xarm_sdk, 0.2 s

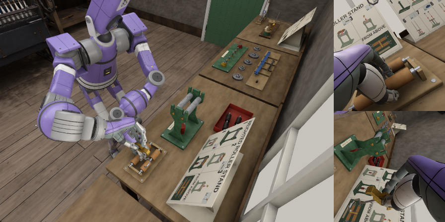R 661 -239 316, 53 22 -82, -18 97 15, 4, tips 15 36 125, 22 54 126, 4 56 126, -12 49 122. L 563 -184 36, 38 -5 -92, -92 -11 -37, 23, tips 15 -27 125, 21 -66 126, 4 -63 126, -13 -63 122. Base. Camera 955 -413 835, -47 49 -73, 70 72 3
right.set_servo_cartesian([660.6, -238.8, 316.0, 170.0, 33.5, -174.9])
right.set_gripper_position(39)
right.move_thumb(15.4, 35.6, 125.0)
right.move_index(21.8, 53.7, 125.8)
right.move_middle(4.2, 56.4, 125.7)
right.move_ring(-12.5, 49.1, 122.0)
left.set_servo_cartesian([563.1, -183.7, 36.3, -158.0, -5.4, -85.2])
left.set_gripper_position(201)
left.move_thumb(15.2, -26.7, 124.7)
left.move_index(21.3, -66.1, 125.8)
left.move_middle(3.7, -62.5, 125.9)
left.move_ring(-12.8, -63.1, 121.8)
base.move(0.0, 0.0, 0.0)

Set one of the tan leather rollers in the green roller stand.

right.set_servo_cartesian([660.3, -238.8, 316.5, 170.0, 33.5, -174.9])
right.set_gripper_position(0)
right.move_thumb(16.9, 44.9, 122.6)
right.move_index(19.9, 45.5, 122.2)
right.move_middle(4.3, 54.7, 125.1)
right.move_ring(-12.5, 49.0, 122.0)
left.set_servo_cartesian([562.4, -184.0, 36.1, -158.0, -5.4, -85.2])
left.set_gripper_position(45)
left.move_thumb(17.2, -47.7, 118.7)
left.move_index(20.3, -53.1, 121.8)
left.move_middle(4.7, -57.5, 122.9)
left.move_ring(-11.8, -60.1, 120.8)
